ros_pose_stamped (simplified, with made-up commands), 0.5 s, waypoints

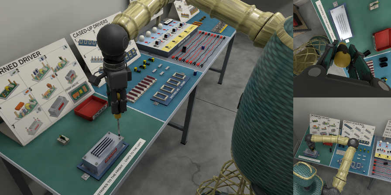R 562 175 224, 0 1 -100, 79 -62 -1, 31. Base. Camera 197 647 726, 37 -69 -62, -87 -49 3
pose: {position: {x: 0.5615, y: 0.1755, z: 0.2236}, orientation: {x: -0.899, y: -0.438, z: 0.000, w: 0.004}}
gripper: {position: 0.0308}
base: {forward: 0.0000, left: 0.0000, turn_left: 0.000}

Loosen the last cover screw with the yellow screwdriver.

pose: {position: {x: 0.5647, y: 0.1773, z: 0.2382}, orientation: {x: -1.000, y: 0.028, z: 0.003, w: 0.003}}
gripper: {position: 0.0254}
